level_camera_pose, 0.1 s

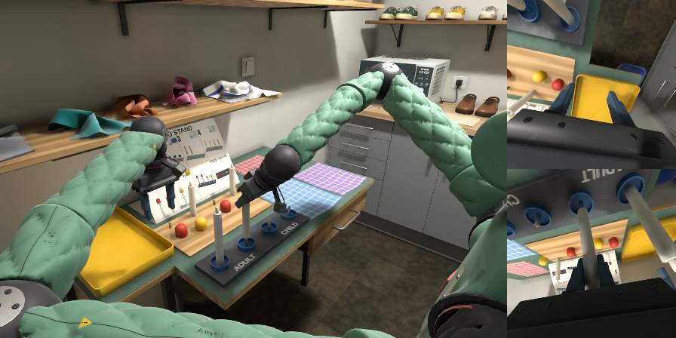R -31 473 805, -47 77 43, -67 0 -74, 21. L -248 453 733, 0 100 1, -68 1 -74, 60. Base. Camera 645, 0 42 91, 100 0 0
R492618451453577543433500426021 L438613433500600501432501426060 B500500500

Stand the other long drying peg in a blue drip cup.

R492621451453577543433500426000
